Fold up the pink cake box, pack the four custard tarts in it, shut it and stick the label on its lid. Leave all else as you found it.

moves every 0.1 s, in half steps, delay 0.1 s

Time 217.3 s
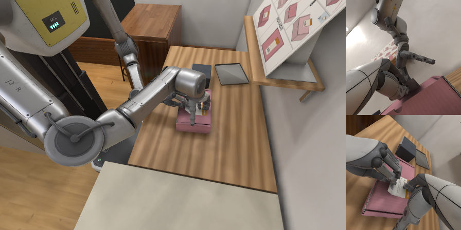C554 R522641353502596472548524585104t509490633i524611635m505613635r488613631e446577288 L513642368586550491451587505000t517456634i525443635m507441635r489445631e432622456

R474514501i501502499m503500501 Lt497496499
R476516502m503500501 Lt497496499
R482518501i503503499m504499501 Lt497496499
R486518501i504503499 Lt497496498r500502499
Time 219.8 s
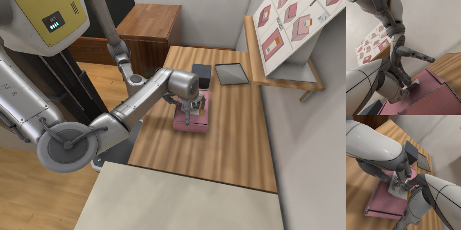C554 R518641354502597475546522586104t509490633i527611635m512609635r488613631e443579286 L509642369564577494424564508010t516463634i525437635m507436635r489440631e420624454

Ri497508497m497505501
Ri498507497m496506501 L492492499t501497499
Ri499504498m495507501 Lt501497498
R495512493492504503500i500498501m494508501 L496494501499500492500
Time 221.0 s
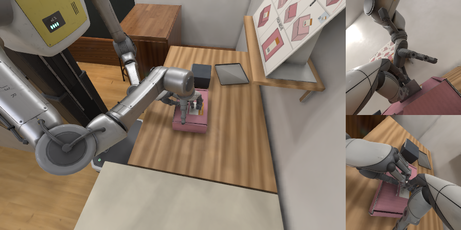C554 R515641354500596472551524583104t509490633i524612635m500617635r488613631e441580285 L510641369586550487451587508005t517457632i525437635m507436635r489439632e429623460

R490524500m503497500 Lt499504502
R490524500m504497501
Ri501501500m505496501 Lt499505502
L502502502
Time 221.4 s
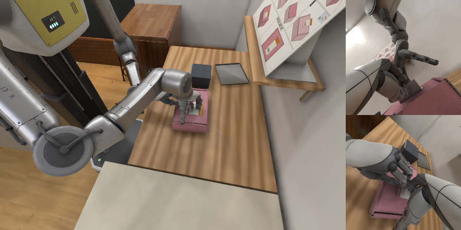C554 R514641355502596474551522583104t509490633i523612635m501616634r488613631e440581285 L510640369586550487451587508006t517458633i525437635m507436635r489439632e429623459

Ri503501500m505496502 Lt499506501
Rm505495502
Ri503502499m506495502 Lt499507501
Ri503502499
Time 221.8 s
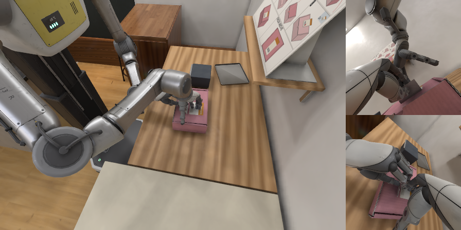C554 R514641355502597474552521583104t509490633i524611635m502615634r488613631e440581285 L510641369586550487451587508006t517459633i525437635m507436635r489439631e429623459

Ri504502499m506495502 L502502502501500506500t499507502
Ri504502500m506495502 L503500504503500514500
Rm505496502 L502500502502500522500t499507502e486502499
R491522498 L500498502503500528500
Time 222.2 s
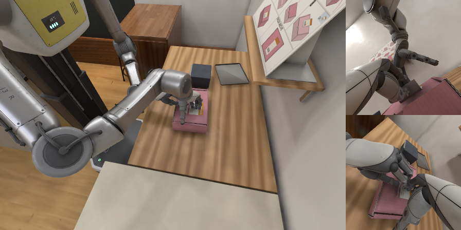C554 R514641355502597474552521583104t509490633i525612635m507613635r488613631e440581285 L510641369582555488446583509007t517460633i525437635m507436635r489439631e427623460

Ri503502499 L498498502505500530500t499507502
Ri502502499m504496502 L496498503505498528500t499506502
L493498505504498522500t499505501
L489498506503500518500
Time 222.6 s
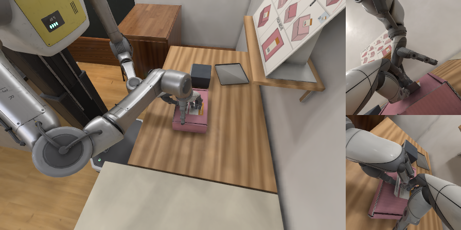C554 R514641355503597475552520583104t509490633i526613634m507613635r488613631e440581285 L509641369570570490430571510012t516465635i525437635m507436635r489440631e422624457

Ri501501499 L485496507503500514500t500500499
Ri500500499 L481494506501500508500t500498499
Ri498498501 L478494504501500504500t501497499
Ri497497501 L476494502t501497499
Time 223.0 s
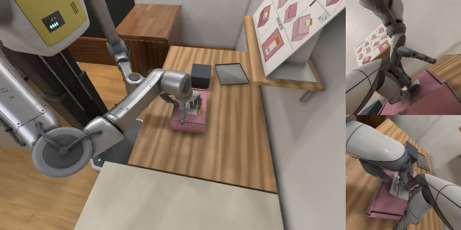C554 R514641355502597475551520584104t509490633i528612634m510609635r488613631e440581285 L507641370564576491425565511013t516466635i525437635m507436635r489440631e418624457

Ri497495502m500501501 L478492502t501497499
Ri496493502m497503501 Lt501496499
Ri496491503m497504501 Lt500498500i500499500r500498500
R499522492i497491502m498505501 Lt500500501r500495500
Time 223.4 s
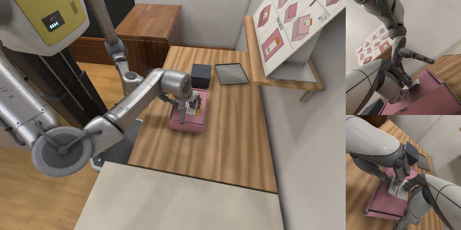C554 R513641355502597475550520584103t509490633i526611635m510608636r488613631e440581285 L503640370564576491425565512009t516462634i525437635m507436635r489439631e416624457

Ri497491502m498506501 Li500498500
Ri499495501m497507501 Lt500501500
Ri500502499m497508500
Ri501506498m496509500 L502500498t500501500
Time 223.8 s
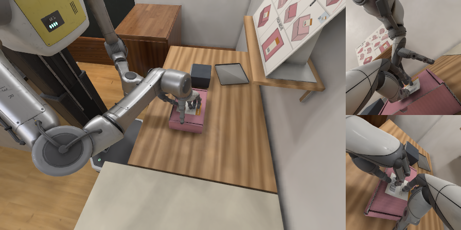C554 R513641355502597475550521584098t509490633i523600638m510608636r488613631e440581285 L503640370564576491424565512011t516463634i525435635m507436635r489435631e416624457

Ri501508498m496510500
Ri502510497m495510500
Ri502511497m495510500
R501522494491504506500i502512496m494510500
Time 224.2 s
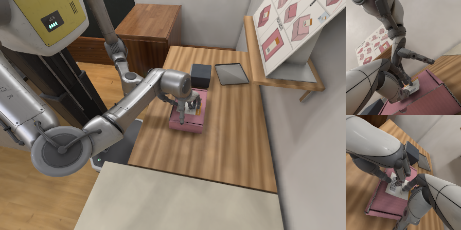C554 R513641355502597475550521584101t509490633i523603637m509611635r488613631e440581285 L504640370564576491425565512012t516464635i525435635m507436635r489435631e416624457

Ri503514496m493509501 L497500505t500501500i500499500m500498500r500499500
R499522496i502513496m494508501 L473500519500504498500t499505500i500495500m500494500r500495500
Ri502509496m495507501 L448500536499508494500i500494500m500494500r500494500e474498560
Ri500503499 L438504550497510492500t499504500r500496500e472494582
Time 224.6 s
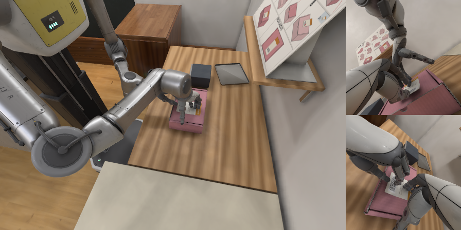C554 R514641355502597475550520584104t509490633i526616633m505615635r488613631e440581285 L500640372564576490425565513018t516467635i525432635m507432635r489432631e413624463

Ri499497501m498504501 L443514557497512492500
Ri499495502m499502502 L465532563499516496500
Rm499499502 L486544566500520498500
Ri500498501m502497503 L499550563500520498500
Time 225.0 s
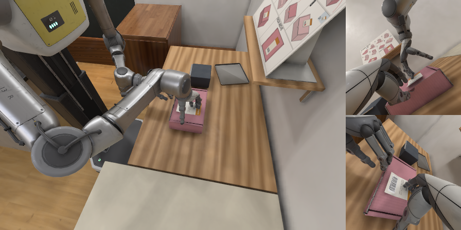C554 R514641355503597475551520584104t509490633i525614634m501620634r488613631e440581285 L490644383566573482430569519024t515469635i525429635m507430635r489429631e411621482

R495522495492504510500m503495503 L506548554500516498500
R482522501496512509500m504494503 L516538530
R469522508500518510500m502493503 L523526506500504500500
R458520514502522510500m505492503 L517512495
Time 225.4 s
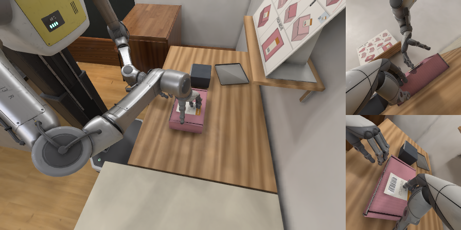C554 R513642356502597477555519581104t509490633i525613635m501619634r488613631e437584285 L492653392565572476433570525024t515469635i525429635m507430635r489429631e416618491

R456518516502522512500m507490503
R455516521504522511500m508489503
R457516520504522511500m508488502 Lm500498501
R457514520506520509500m506489502
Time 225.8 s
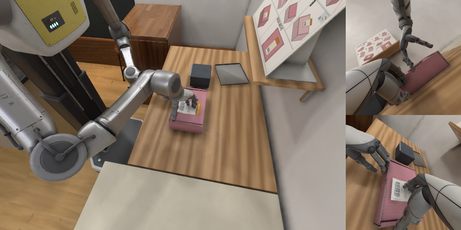C554 R505642360497599484567514573104t509490633i525613635m503616635r488613631e431590286 L494654391565572475433570526023t515469635i525429635m507430635r489429631e417618491

R457514520506520509500m506490502
R459512520508522509500 Lm500498501
R459510520507522507500
R459510520507520507500m503496501
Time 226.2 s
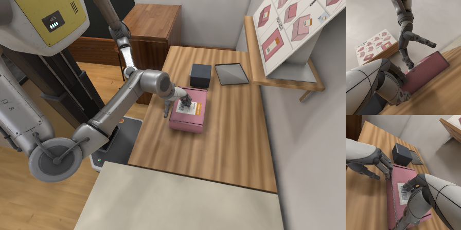C554 R499643364493599491576511563104t509490633i525613635m507610636r488613631e425595287 L493654391565572475433570526023t515469635i525429635m506430635r489429631e417618491

R464506517507520507500m502498500
R490492500m501499500 Lm500498501
R521478480501504506500m501500500
R554476464m498503500 Lm500498501
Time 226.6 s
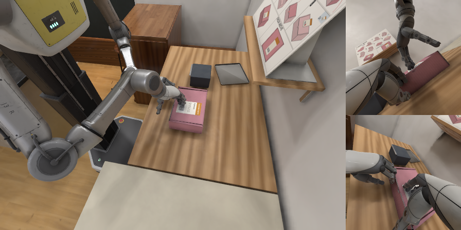C554 R494642366490599497584510554104t509490633i525613635m510608636r488613631e421599288 L494654391565572475433570526024t515469635i525429635m506429636r489429631e417618491

R567488453m497504499
R572494450m497504499
R567500453
R543512470
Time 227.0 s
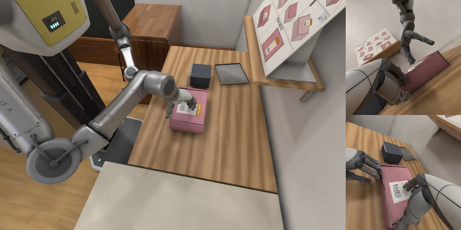C554 R508640357488599497584511554104t509490633i525613635m507612635r488613631e428592286 L494654391565572476433569526025t515469635i525429635m506428636r489429631e417618491

R516524487 Lm500501500
R484520503
R465510508 Lm500501499
R453508511
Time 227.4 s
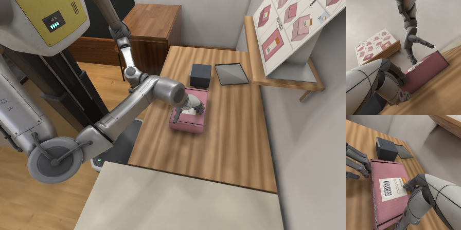C554 R510643354490599498584510554104t509490633i525613635m506614635r488613631e426593285 L494654391565572476433569526024t515469635i525429635m506429636r489429631e417618491

R451508509
R449506511m501497501
R449506511498500502500m501496501
R451506511m501495502
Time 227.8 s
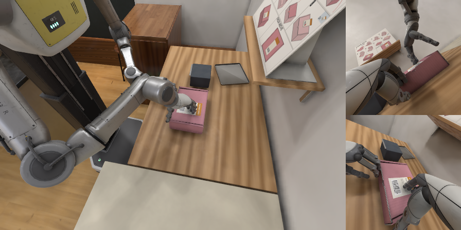C554 R501643356491600498584509554104t509490633i525613635m506616634r488613631e420596284 L494654391565572476433569526024t515469635i525429635m506429635r489429631e417618491

R451506509m501495502
R451506511m501494502e478506492
R453506511
R469506506m501494501
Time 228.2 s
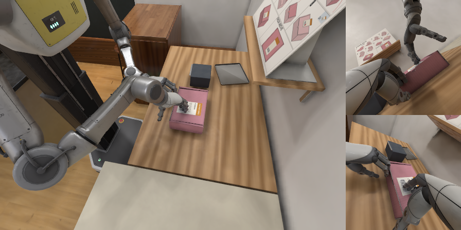C554 R493643358491600498584509553104t509490633i525613635m506614635r488613631e414598283 L494654391565572476433569526024t515469635i525429635m506429635r489429631e417618491

R484506503
hold
Rm501495501
hold
hold
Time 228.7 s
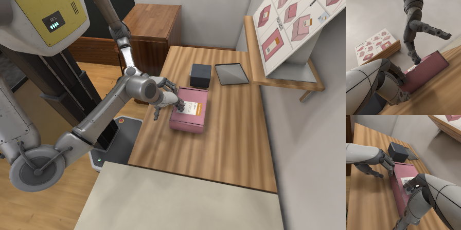C554 R490643359491600498584509553104t509490633i525613635m506613635r488613631e414598283 L494654391565572476433569526024t515469635i525429635m506429635r489429631e417618491

L496498501
hold
L496498501
hold
Rm502496501
hold
R494492499 L487490506t500503500i500497500m500497500r500497500
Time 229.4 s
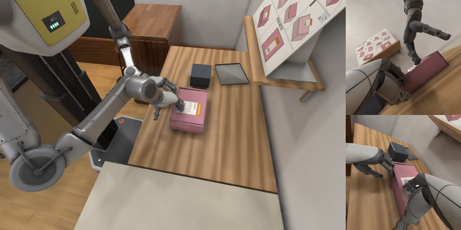C554 R490643359491600498584509553104t509490633i525613635m507612635r488613631e414598283 L493654391565572476433569526024t515469635i525429635m506429635r489429631e416618491

R494470499m501496501 L468472514t499507499i500494500m500493500r500493500
R499450486500500500500m500499500 L465454533498500498500t499509499i500491500m500491500r500490500e477484539
R504442467501502496500m499503499 L483440554497500494500t498511500i500490500m500490500r500489500e490472559
R508444446501504494500 L505434570497500494500t498511500i500489500m500489500r500489500e501462571
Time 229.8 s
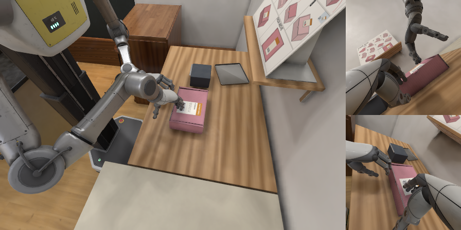C554 R490637357491600498584509553104t509490633i525613635m508609636r488613631e414595279 L489647396565571475433570525039t514477634i525421635m506421635r489420631e412615499

R512450433502506491500m499503500 L516430574499500494500t499508500i500492500r500492500e505458572
R513454428502506489500 L518432574499500492500e505454570
R510460431502506489500 L515436570499500492500e506454566
R507468450501504492500 L511452551t500501500e505464548
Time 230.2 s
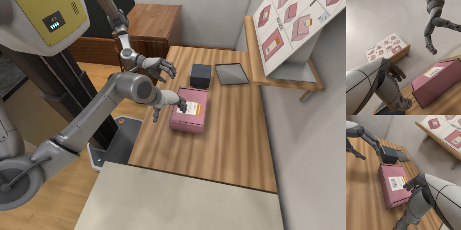C554 R493627343498600499587502550104t509490633i525613635m507613636r488613631e409587269 L492633411568568474436573525058t513486634i525412635m506412635r488411632e413605514

R502484477 L505476526e504482522
L501494506500498498500
R498500500500500500500
L498500500
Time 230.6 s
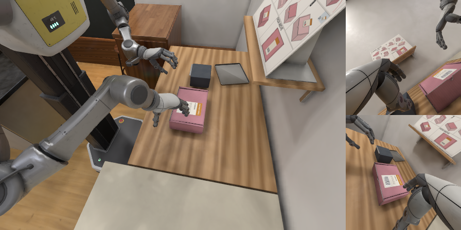C554 R494624339500600500587500549104t509490633i525613635m507613636r488613631e408586268 L493629416569567474437574524059t512487634i525412635m506412635r488411631e413603517

hold
hold
hold
R498498502
